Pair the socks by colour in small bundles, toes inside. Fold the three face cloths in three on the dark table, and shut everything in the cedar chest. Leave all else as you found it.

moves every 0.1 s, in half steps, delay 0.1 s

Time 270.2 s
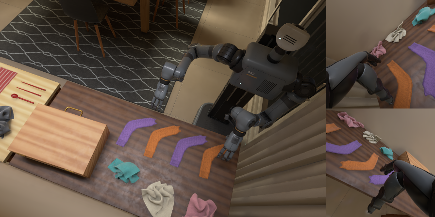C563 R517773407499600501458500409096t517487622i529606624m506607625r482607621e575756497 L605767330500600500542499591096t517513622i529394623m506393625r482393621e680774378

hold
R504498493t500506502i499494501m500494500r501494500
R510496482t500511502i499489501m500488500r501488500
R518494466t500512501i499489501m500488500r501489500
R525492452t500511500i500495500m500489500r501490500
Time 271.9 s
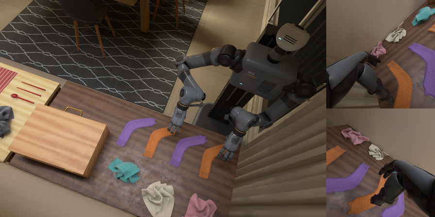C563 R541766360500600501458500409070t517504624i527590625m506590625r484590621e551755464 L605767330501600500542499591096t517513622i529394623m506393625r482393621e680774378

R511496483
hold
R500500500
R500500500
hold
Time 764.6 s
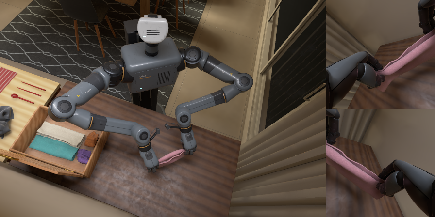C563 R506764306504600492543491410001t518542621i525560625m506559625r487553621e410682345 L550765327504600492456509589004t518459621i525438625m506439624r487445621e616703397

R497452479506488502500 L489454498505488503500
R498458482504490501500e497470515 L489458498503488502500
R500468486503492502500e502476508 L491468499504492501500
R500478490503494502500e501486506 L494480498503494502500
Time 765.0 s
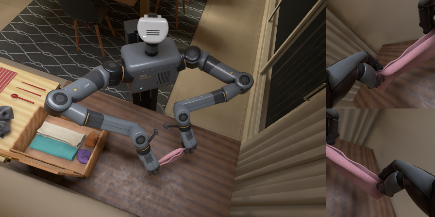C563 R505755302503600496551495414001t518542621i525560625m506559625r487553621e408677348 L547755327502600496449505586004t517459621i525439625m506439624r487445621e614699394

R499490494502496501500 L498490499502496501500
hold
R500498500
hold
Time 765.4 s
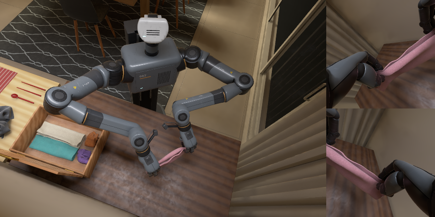C563 R505753301502600497553496415001t518542621i525560625m506559625r487553621e408676348 L547753327502600497447503585004t517459621i525439625m506439624r487445621e613699393

hold
B500500497
B500500489
B500500479
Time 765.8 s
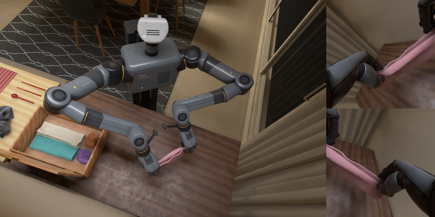C563 R505753301502600497552496415001t518542621i525560625m506559625r487553621e408676349 L547753326502600497447503585004t517459621i525439625m506439624r487445621e613699393

R497500501 L497498501 B500500470
B500500462
R496500499 B500500454
R497500501 L497500501 B500500447
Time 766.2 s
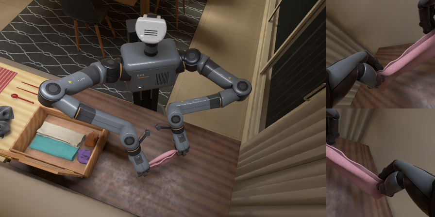C563 R488753300502600497542496409001t518542621i525560625m506559625r487553621e398676360 L533753321501600497457503590004t518459621i525439625m506439624r487445621e607699379

B500500440
Rr500499500 B500500435
R497500501 B500500429
B500500425
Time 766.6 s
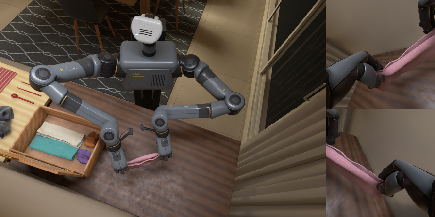C563 R462753304501600497524496403001t517542621i525559625m506559625r487552621e384676380 L509753316501600497476503597004t519459622i525438625m506440624r487445621e593699359

B500500421
Ri498480492 L499500502500502500500 B500500420
B500500417
Rt504525488m500489495 B500500417
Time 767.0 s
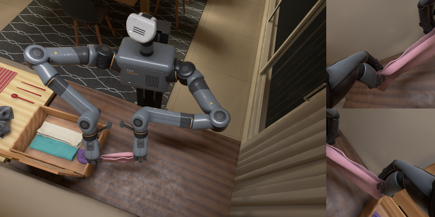C563 R434753314500600496503496400001t517542621i525559625m506559625r487552621e375676401 L483753316500600497497503600004t519459622i525438625m506440624r487445621e577699343

L500498500 B500500417
B500500419
Rm500488495 B500500422
L502500501 B500500426
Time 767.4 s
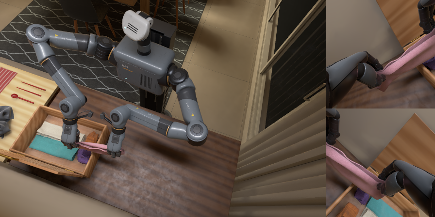C563 R402753336499600496476496403001t516542621i525558625m506559625r487552621e369676439 L450753324499600497524503597004t520459622i525438625m506440624r487445621e543699323

Lm500509497 B500500430
B500500436
Lt501475488 B500500442
Li498520492 B500500449
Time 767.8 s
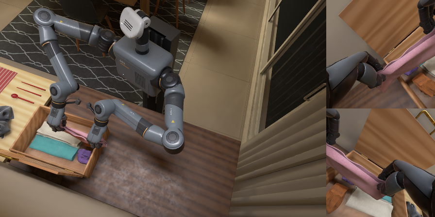C563 R385753354499600497459496409001t516542621i524558625m506559625r487552621e370676458 L430753334499600497541503591003t520459622i525438625m506441624r487445621e525699317

B500500457
R503498499 Lr500501500 B500500465
L504500498 B500500474
R502500497 Lm500509496 B500500482
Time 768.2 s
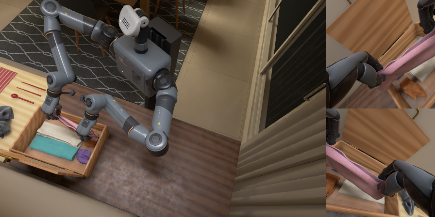C563 R376753368498600497448496414001t515542621i524558625m506560625r487552621e374676475 L417753343498600497552503585003t521459622i525438625m506441624r487445621e508699314

R502500497 B500500491
hold
hold
L501498498
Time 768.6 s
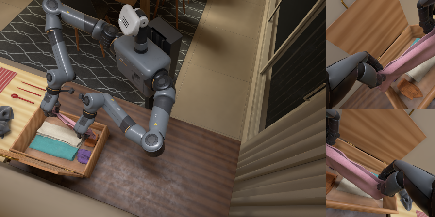C563 R374753371498600497446496416001t515542621i524558625m506560625r487552621e375676479 L415753345498600497554503584003t521459622i525438625m506441624r487446621e504699313

hold
hold
hold
R492500497 L494502498
R483502493499498502500 L485502497499498502500
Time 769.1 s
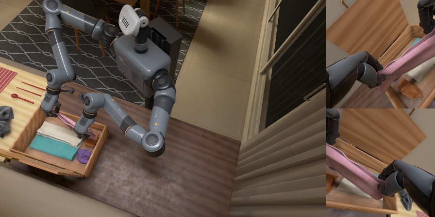C563 R374753371498600497446496416001t515542621i524558625m506560625r487552621e375676479 L415753344498600497554503584003t521459622i525438625m506441624r487446621e504699313

R470506487499496502500 L475504495499496502500
R459508482499494502500 L465508491497494501500
R452508478498494503500 L460510488496494502500
R451510476497494505500 L457510488496494502500
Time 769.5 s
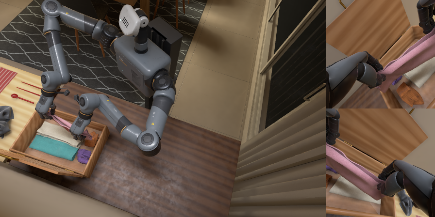C563 R367754367497600496449495414001t515542621i524558625m506560625r487552621e375677477 L409754343498600496551505586003t521459622i525438625m506441624r487446621e499700314

R452512475497492505500 L458512486496492502500
R453512473498492503500 L460512485496492502500
R454514471498494503500e495504472 L461514483496492502500
R457514471497494505500e494508469 L462514481495494504500
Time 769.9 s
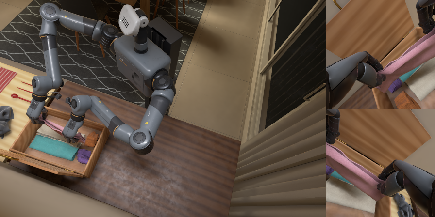C563 R356757361495600494454493411001t515542621i524558625m506560625r487552621e373679472 L400757339497600493546508589003t521459622i525438625m506441624r487446621e491702317

R458512469496492507500e494510469 L465514481495494504500
R461514469497492505500 L467516480495492504500
R461516469497494505500 L467518480495492504500
R462520467494494506500 L466520479496492502500e471506514
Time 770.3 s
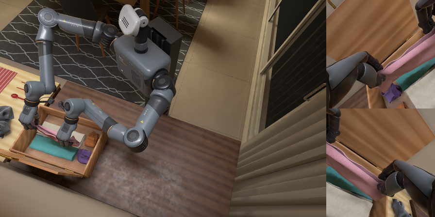C563 R346761354491599491460489409001t516542621i524558625m506560625r487552621e372681463 L391761334495599489540512591003t520459622i525438625m506441624r487446621e484705320

R461520464494492506500 L467520478496492502500e473506515
R461520464497492505500i498480491 L468520476495492504500e476512515
R464518464496492507500 L469520474492494504500e478508514
R469526464494494506500 L474524475493494503500
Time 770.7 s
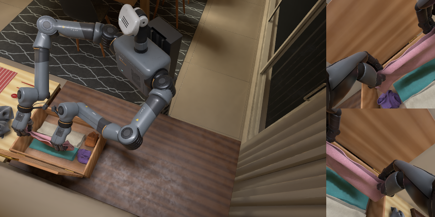C563 R338766345489599487466484407000t516542621i524558625m506560626r487552621e371686454 L384766329495599485534516593003t520459622i525438625m506441624r487446621e478707323

R469520464494494506500 L472520477495492504500
R472516469494494506500 L477520480495494504500
R481514478 L485516483496496502500
R490508483498498503500 L491510489497498501500
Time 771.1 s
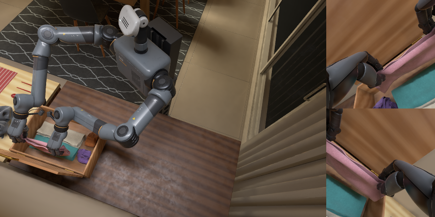C563 R332770339486598483470480407000t516542621i524558625m506560626r487552621e371691448 L379770324494598481530520593003t520459622i525438625m506440625r487446621e474710326

hold
R498500499
hold
hold
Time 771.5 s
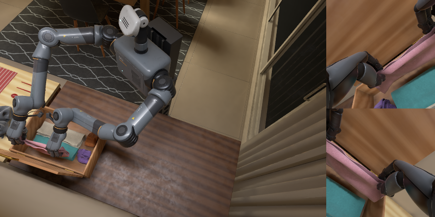C563 R332771338485597483471479407000t516542621i524558625m506560626r487552621e372692446 L378770323494598481529520593003t520459622i525438625m506440625r487446621e473710327

R500498500
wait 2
R500506500 L501506498
R500512500 L501512498
R499522497 L501522498500498500500
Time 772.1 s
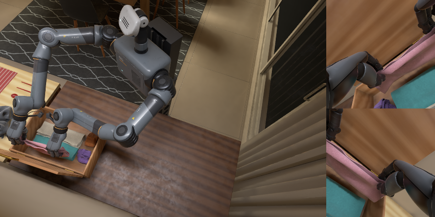C563 R332772337486597483471479407000t516542621i524558625m506560626r487552621e371694446 L379772323494598480529520593003t520459622i525438625m506440625r487446621e474711327

R499528497 L499528497
R501534498503498499500 L499534497503500499500
R501538498 L501536498
R499536497503500499500r500499500 L503538499503500499500e497512505
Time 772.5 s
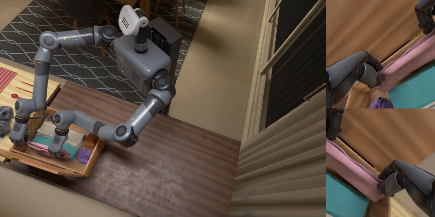C563 R332779337486598484471481406000t516542621i524558625m506560626r487552621e372698444 L378779323494598482529519594003t520459622i525438625m506440625r487446621e473715328

R500538500507500497500 L502538501506500499500
R501536503509500497500 L501536503509500497500
R502534504512500496500 L502536504513500495500
R502532508517500497500e521476447 L503534507515500496500
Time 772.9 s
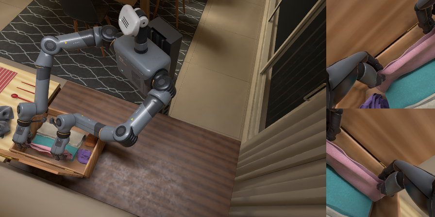C563 R332788338489599491471488405000t516542621i524558625m506559626r487551621e374698437 L379787323497599489529512595003t520459622i525438625m506440625r487446621e473718329

R500530510517500497500e520486456 L505532511517500497500
R504530512518500495500e512508479 L507530514518500495500
R507528519518500495500t505526487 L505528518516500494500
R507526522518500495500 L505524521516502494500
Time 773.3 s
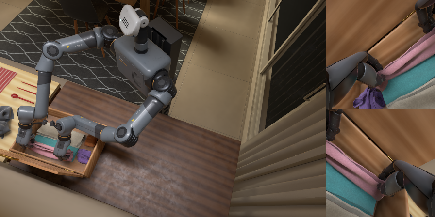C563 R333794341492600503471501404001t516542622i524558625m506559625r487551621e376698431 L380794327500600501529499596003t520459622i525438625m506441624r487446621e473721330

R509522523516500494500 L508522524516500494500
R508518524515500496500 L509518523515500496500t501474487
R506512523514500497500 L509514523512500496500i498520492
R507510519509500497500 L507508519509500497500
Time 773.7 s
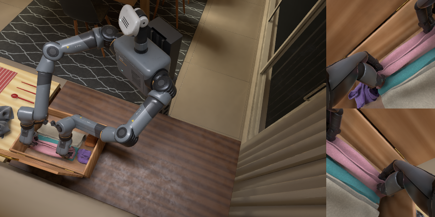C563 R335798346495599515471513405000t516541622i524558625m506559625r487551621e376700432 L381798332504599512529487595003t520460622i525439625m506441624r487446621e473723330

R505506513507500497500 L505506513506500499500r500501500
L503504507503500499500
R501500503
L502500501
hold
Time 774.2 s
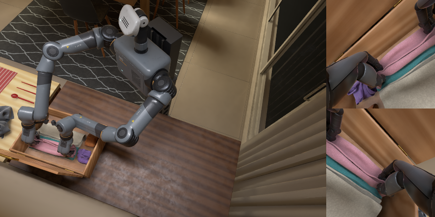C563 R335799348496598517471516405001t516541622i524558625m506559625r487551621e376700432 L382799334504599515529485595003t520460622i525439625m506441624r487446621e473724330

Rt505526488i498481492
R501500503t504518492i499486494m500492496r500503500 L501500503t500481492i499515495m500506497r500498500
R501498506t502503499i500496498m500498498r499508500 L501500506t498496498i499506498m500501499r500495500
R501498506t501492501i500503499m500502499r499510500 L503498507t497507501i500501500m500498500r499493500
R503498507t501493502i500501500m500500499r499506500 L503498507t497508501i500500499m500498500
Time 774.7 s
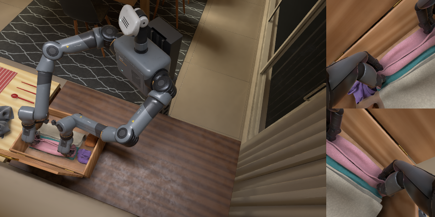C563 R336799349496598517471516405002t516541622i525559625m506560625r487554621e376700432 L382799334504599515529485595005t519461622i525439625m506440624r487444621e473724330

R503498507t501489502i500505500m500504500r499506500 L503500507t497509501i500498499m500496500r499494500
R501498506t500492501i500503500m500503500r500503500 L503500507i500498500r500497500
R503500507t500493500i501505500m500506500r499506500 L503498507t499508500i501494500m500494500r500495500
R503500507t500499500i500501500m500501500r500502500 L501498506t500503500
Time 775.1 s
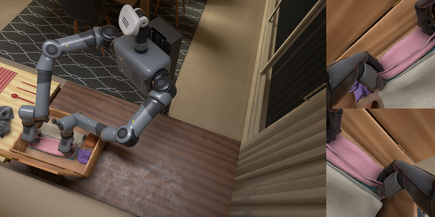C563 R336799350496598517471516405017t517530624i525563625m506563625r486562621e375699434 L383799336504599515529485595018t516471624i525437624m506436624r486437621e474724330

R503498507t500496500i500505500m500505500r499506500 L503498507t501503500i501493500m500493500r500494500e498492499
R503498507t500499500i500502500m500502500r500502500 L503498507i500497500m500497500
R503498507t500494500i501507500m500506500r499506500 L502498504t501504500i500496500m500496500r500495500
R503500507 L503500507m500498500
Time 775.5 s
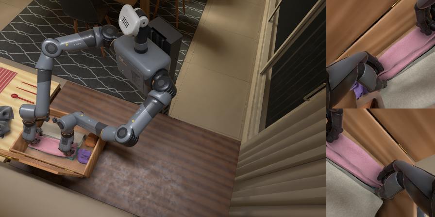C563 R336798352496598517471516405025t517526624i525567625m506568625r486568621e375697435 L383798338505599515529485594029t517475624i526430624m506430624r485431621e473723330

R502498511m500504500 L504500512
R505498518499500502500i500501500 L505498518r500499500
R507492522496502502500 L509492523497500501500
R512484522493502500500e489482538 L512484522493500503500
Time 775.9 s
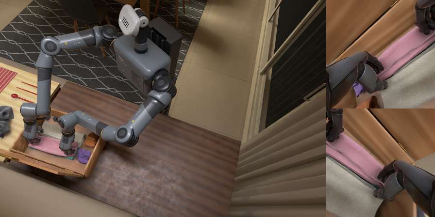C563 R337798355496599517471515405034t517522624i526572625m506572625r485572621e374693438 L384798340504599514529485595034t517478624i526427624m506428624r485428621e474723330

R515470517490500500500e485488555 L515470517491500503500
R517458514488500499500e485488558 L517456511488500504500
R515452506488500499500e491484549 L513450506489500502500
R513454502490500500500 L512452501492500502500
